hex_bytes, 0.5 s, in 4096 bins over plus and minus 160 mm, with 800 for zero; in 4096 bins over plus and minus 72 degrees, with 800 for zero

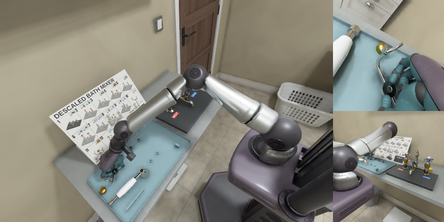R -295 679 301, 0 100 0, -80 0 -60, 12, tips 17 27 106, 18 65 107, 6 44 68, -10 40 60, -21 39 55. Base. Camera 1504, -6 71 71, 100 9 0

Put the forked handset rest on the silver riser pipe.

6FA4F664D80480187CFFF8008008007FF7F58058008017DA80280C7DE7F57FA7E4800800800
